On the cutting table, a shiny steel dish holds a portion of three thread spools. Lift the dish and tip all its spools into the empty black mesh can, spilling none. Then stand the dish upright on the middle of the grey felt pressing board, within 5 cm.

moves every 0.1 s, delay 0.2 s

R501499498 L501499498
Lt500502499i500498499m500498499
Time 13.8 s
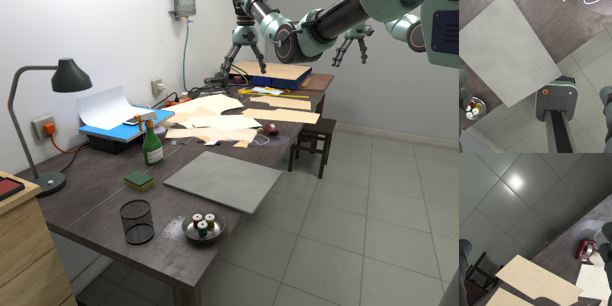C528 R622552549500600500408500462126t500425646i512574647m488574647e651520480 L512552504500600500592500539126t500575645i512426647m488426647e542520434

Lt500510494i500490495m500490495
Lt500519488i500480489m500480489
Lt500522483i500476484m500476484
Lt500517485i500481486m500481486
Lt500510491
Li500495496m500495496
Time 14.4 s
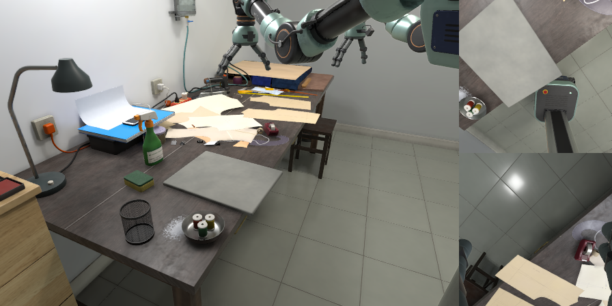C528 R622552549500600500408500462126t500425646i512574647m488574647e651520480 L512552503500600500592500539126t500599628i512401631m488401631e542520434

hold
Lt500499501i500501501m500501501
L499502496t500491508i500511507m500511507
L497507492501500501500t500488510i500513508m500513508
L492517484503499501500t500488510i500512508m500512508
L487526475505498502500t500487510i500510507m500510507
L483535466505498502500t500494504i500506504m500506504
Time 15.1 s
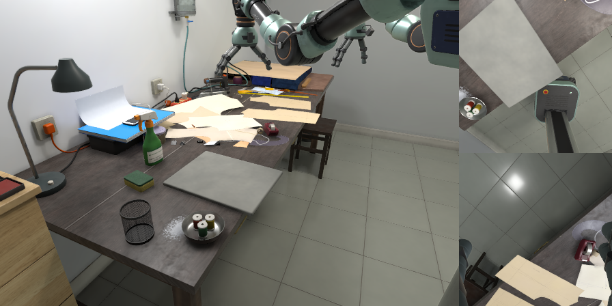C528 R622552550500600500408500462126t500425646i512574647m488574647e651520480 L511555501499600502592500539126t500591635i512410636m488410636e541525431

L482538460505498502500t500494504i500507504m500507504
L482537457505498502500t500495502i500504502m500504502
L484536456504498502500t500487506i500509504m500509504
L485536454503498502500t500497501i500503501m500503501
L486533455503498501500t500491504i500508504m500508504
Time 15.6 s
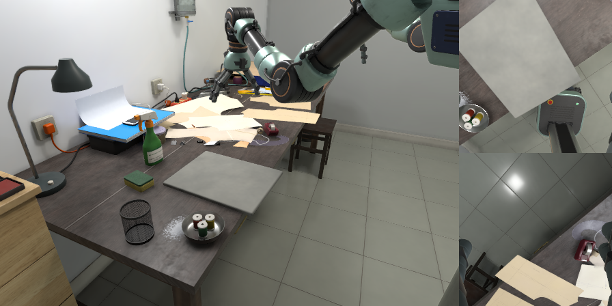C528 R622552549500600500408500462126t500425646i512574647m488574647e651520480 L502573484496599510591500542126t500581642i512418642m488418642e536545407

L486533453503498501500t500502499i500499500m500499500
L486532452503498501500t500493503i500506503m500506503
L487531450502498501500t500507497i500496499m500496499
L487530450502498501500t500507497i500496498m500496498
L488529451502498501500i500495498
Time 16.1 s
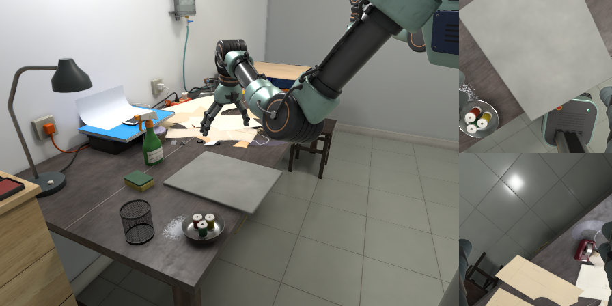C528 R622552549500600500408500462126t500425646i512574647m488574647e651520480 L495591460493599515589500545126t500573645i512425645m488425645e528551376

L488530450502498501500
L489529450501498501500
L488530449501498501500
L488529451502498501500
L488530450502498501500
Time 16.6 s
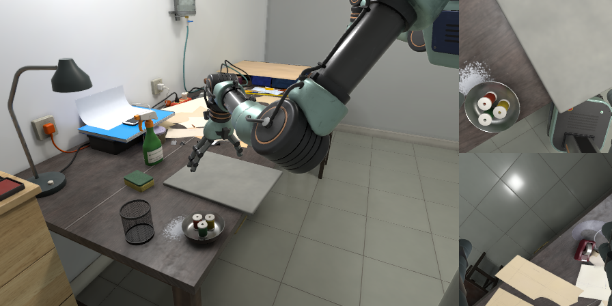C528 R622552549500600500408500462126t500425646i512574647m488574647e651520480 L487608431490598518587500549126t500582642i512419643m488420643e521543347

L489528454502498501500
L490525459502498501500
L492519469
L495512479501500501500
L498506489
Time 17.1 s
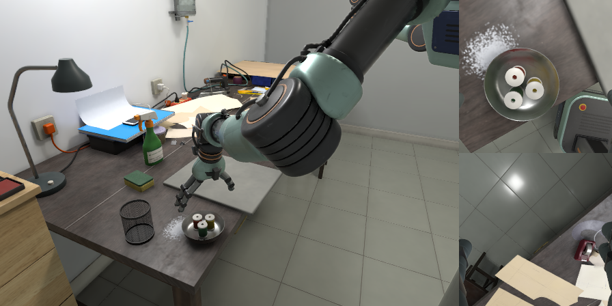C528 R622552549500600500408500462126t500425646i512574647m488574647e651520480 L481622411489597520586499551126t500582642i512419643m488420643e517532332

L500502495
hold
hold
hold
hold
hold
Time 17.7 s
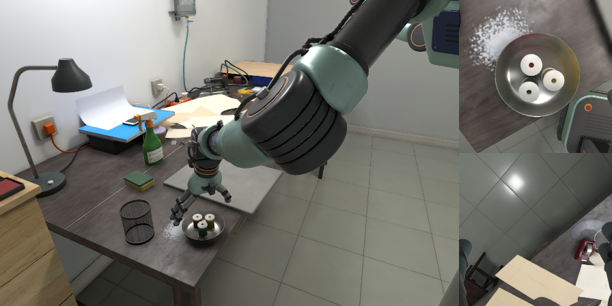C528 R622552549500600500408500462126t500425646i512574647m488574647e651520480 L480625407488597521586500551126t500582642i512419643m488420643e517531330

L503497500
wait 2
L501500499
L501505500
L501511501500499501500
L501519503
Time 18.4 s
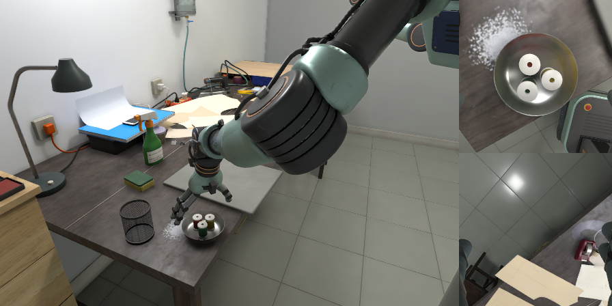C528 R622552549500600500408500462126t500425646i512574647m488574647e651520480 L480625407488597521586500551126t500582642i512419643m488420643e518532331

L500526503
L500526503
L500523502
L500517501
L500513500500500500500
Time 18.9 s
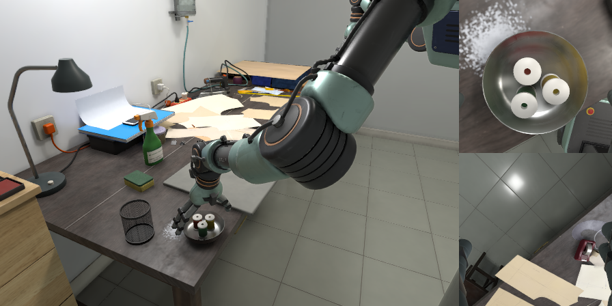C528 R622552549500600500408500462126t500425646i512574647m488574647e651520480 L480637409487597521586500552126t500582642i512419643m488420643e526543337

L501508500
L501504500
hold
hold
hold
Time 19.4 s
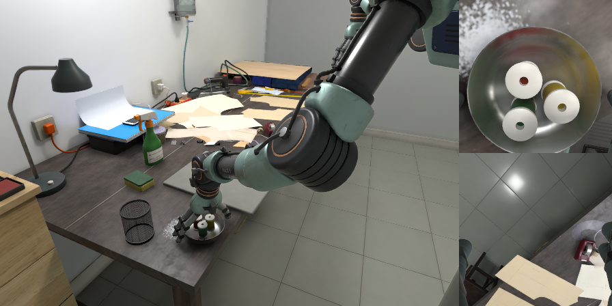C528 R622552549500600500408500462126t500425646i512574647m488574647e651520480 L480642409487597521586500552126t500582642i512419643m488420643e528545340

hold
hold
L500499499
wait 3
Lt500488504i500510504m500506504
Lt500484504i500513504m500510504
Lt500488503i500512503m500511504
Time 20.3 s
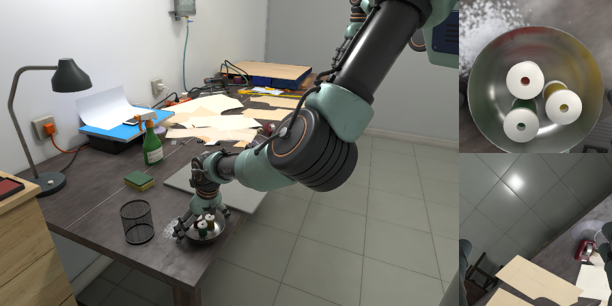C528 R622552549500600500408500462126t500425646i512574647m488574647e651520480 L479642409487597521585500552126t500579643i512421644m488421643e528545341

Lt500497501i500511501m500510502
Lt500509498i500512500m500513500
Lt500513496i500503500m500511500
Lt500506499m500502500
Lt500485504i500507501m500503501
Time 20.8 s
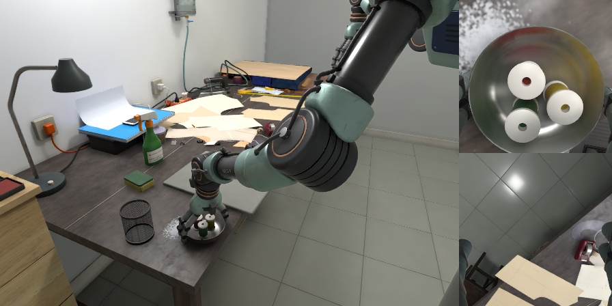C528 R622552549500600500408500462126t500425646i512574647m488574647e651520480 L479642409487597521586500552120t500576644i512439647m488440647e528545341

Lt500473506i500515502m500510502
Lt500469505i500520502m500516502
Lt500475504i500521502m500518502
Li500522502
hold
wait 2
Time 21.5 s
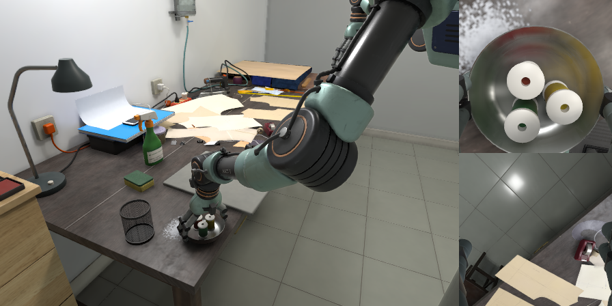C528 R622552549500600500408500462126t500425646i512574647m488574647e651520480 L479642409487597521586500552113t500569646i512439647m488440647e528545341

hold
L501496499
L501492499
L500483499
L498473499500502500500
L494465498500505500500
L489460496500510500500
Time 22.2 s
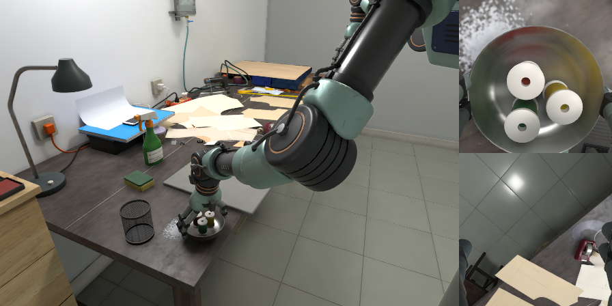C528 R622552549500600500408500462126t500425646i512574647m488574647e651520480 L479634409488597521586500550112t500568646i512439647m488440647e525542337

L481459494500516500500
L475463493500521500500
L469469492500523500500
L465474492500523500500
L461477492497522502500
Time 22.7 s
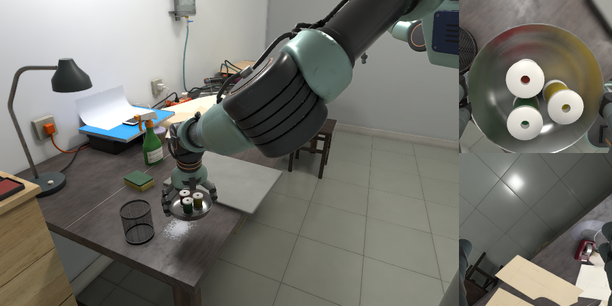C528 R622552549500600500408500462126t500425646i512574647m488574647e651520480 L468618406494597523597500524112t500569646i512439647m488440647e509523333

L461482491493521504500
L462486490490520506500
L461489490488519509500
L462492490488518511500
L462494490489517511500
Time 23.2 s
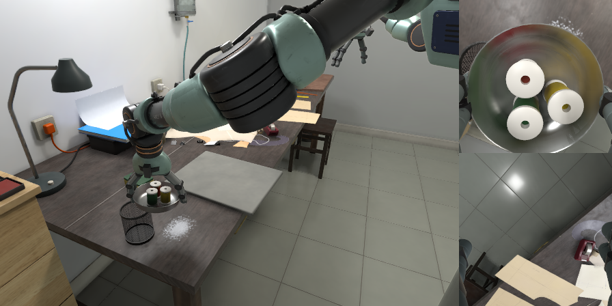C528 R622552549500600500408500462126t500425646i512574647m488574647e651520480 L447610401494599513599508486112t500569646i512439647m488440647e504523342

L461495490489516512500
L461497490490514513500
L462498491491511512500t500478504i500522502
L465499491494508509500
L473499494496504506500
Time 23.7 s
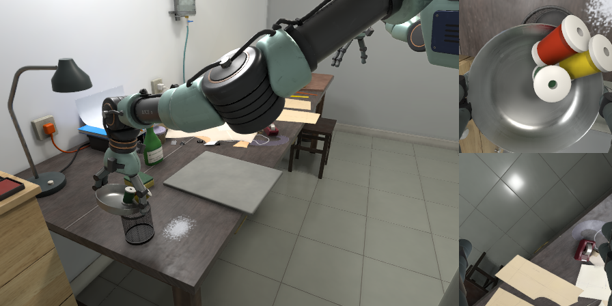C528 R622552549500600500408500462126t500425646i512574647m488574647e651520480 L424608396474597498588522457112t500569646i512439647m488440647e504528355

L482500495498502504500
L491499497
R502499499
L501497499
hold
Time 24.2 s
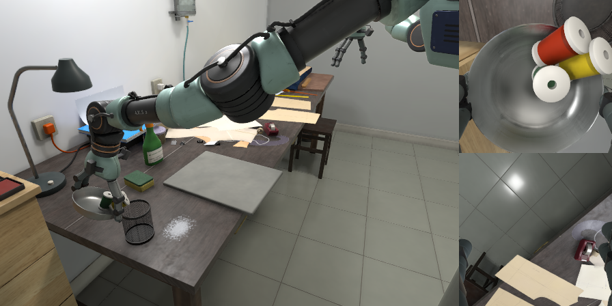C528 R622552549500600500408500462126t500425646i512574647m488574647e651520480 L416609394470595496585525454112t500569646i512439647m488440647e503528364

hold
hold
hold
L503498500
hold
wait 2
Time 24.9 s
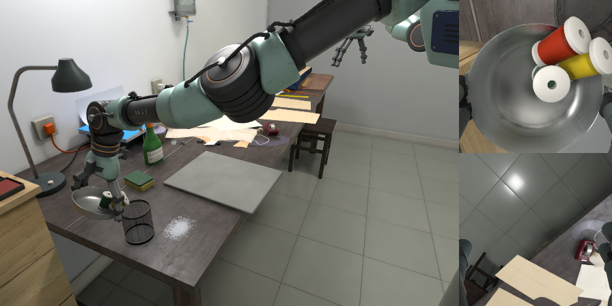C528 R622552549500600500408500462126t500425646i512574647m488574647e651520480 L416609394470595496585525454112t500569646i512439647m488440647e503528364

L502497499499500502500
L503496500497500505500
L505496501494500509500
L507496502492500512500
L508497503491500514500
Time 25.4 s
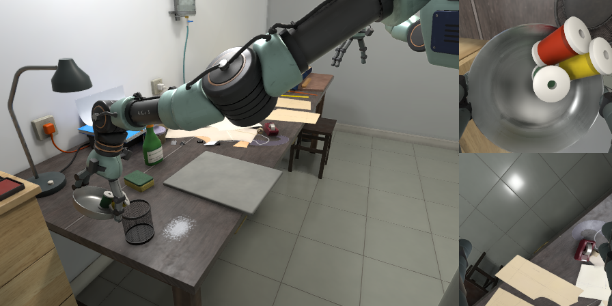C528 R622552549500600500408500462126t500425646i512574647m488574647e651520480 L417609394464593492583528453112t500569646i512439647m488440647e504529361

L507497503490500515500
L508498503490500515500
L507498504491500515500
L507498503493500513500
L507497503493500511500
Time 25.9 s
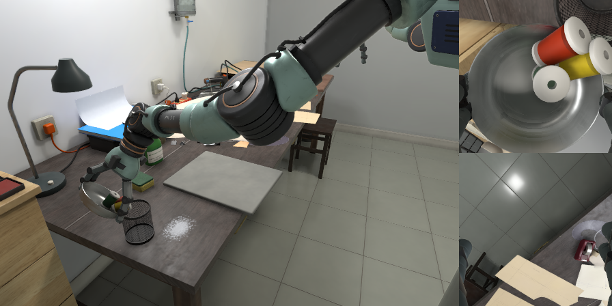C528 R622552549500600500408500462126t500425646i512574647m488574647e651520480 L419608396441578477574541447112t500569646i512439647m488441647e511537359

L506497502494500510500
L505498502495500509500
L505498501495500508500
L506498502494500508500
L506498502494500508500
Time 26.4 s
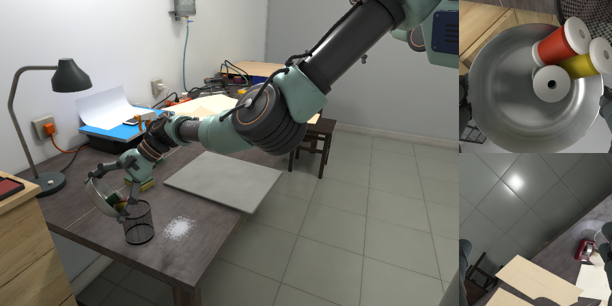C528 R622552549500600500408500462126t500425646i512574647m488574647e651520480 L421607397428562469566547442112t500569646i512439647m488441647e516543361

L506498502495500508500
L505498502495500508500t500479503i500523502
L505498502495500508500
L506498502495500508500
L506498502495500508500
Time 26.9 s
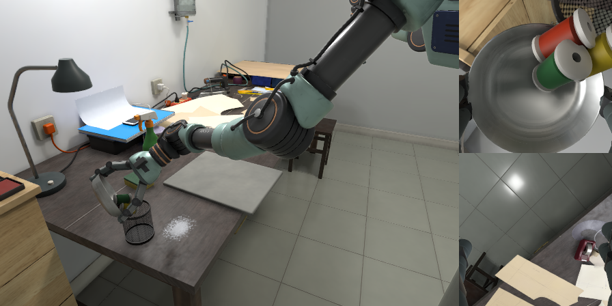C528 R622552549500600500408500462126t500425646i512574647m488574647e651520480 L423607399421550464560550438112t500570645i512440647m488441648e521547366

L506497502495500508500
L506498502495500508500
L506498502495500508500
L506498502495500509500
L506498502495500509500
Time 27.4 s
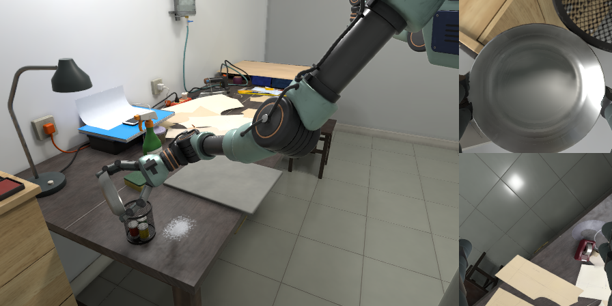C528 R622552549500600500408500462126t500425646i512574647m488574647e651520480 L426606400414533460552553432112t500570645i512440647m488441648e525550372

L506498502495500508500
L505498502496500506500
L504498501497500504500
hold
L502498500
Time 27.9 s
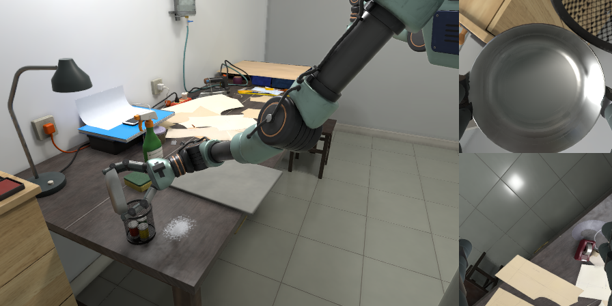C528 R622552549500600500408500462126t500425646i512574647m488574647e651520480 L427606401411521459546553429112t500570645i512440647m488441648e528551378

hold
hold
L506497504
L512495511502499498500
L522493523505497494500
L530493533508495489500
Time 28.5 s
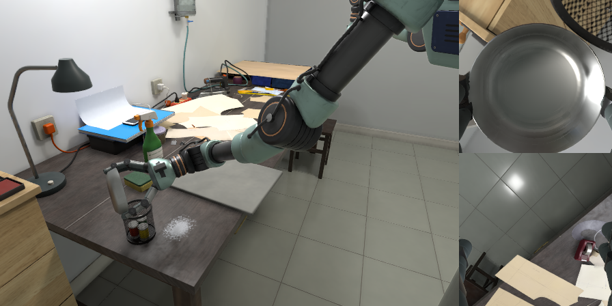C528 R622552549500600500408500462126t500425646i512574647m488574647e651520480 L429605403412522458547553429112t500570645i512440647m488441648e529551378

L536495540511494485500
L538497543512493483500
L538500544513493483500
L538502544514492483500
L538504543515492484500
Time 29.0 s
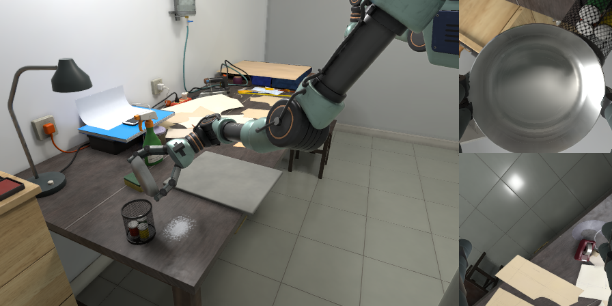C528 R622552549500600500408500462126t500425646i512574647m488574647e651520480 L445605422424548456565551443112t500570645i512440647m488441648e533552385

L539506544515493484500
L538509542515493485500
L538510542516493484500
L537512540517493484500
L535514540518492484500
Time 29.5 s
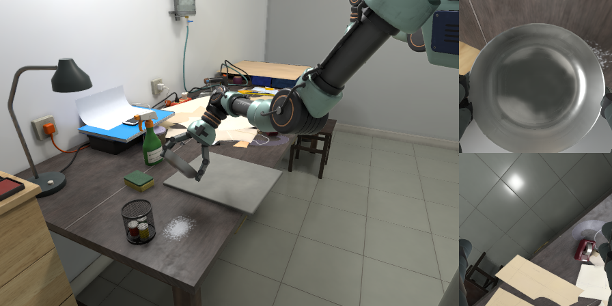C528 R622552549500600500408500462126t500425646i512574647m488574647e651520480 L466609445448578465584541466112t500570645i512440647m488441648e537549399

L533516537519492485500
L531517534520492485500
L529519531522491484500
L525520527523491485500
L522523523524491486500
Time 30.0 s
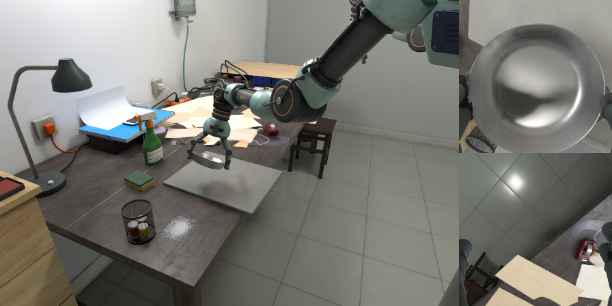C528 R622552550500600500408500462126t500425646i512574647m488574647e651520480 L484618466476596489597523489112t500570645i512440647m488441648e537547404

L518524518523492487500
L513525513517494490500
L509526509510496495500
L506522506505499498500
L504516502
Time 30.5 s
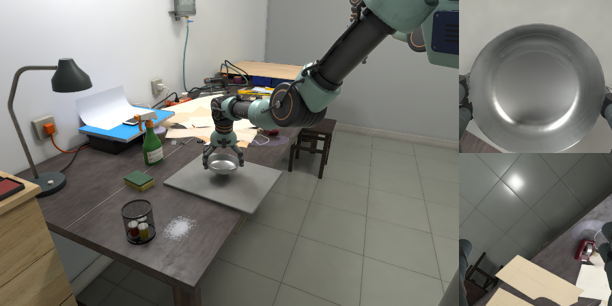C528 R622552549500600500408500462126t500425646i512574647m488574647e651520480 L494631477497598522600501508112t500570645i512440647m488441648e536548401

L501508499
L501503497
L500500498
hold
hold
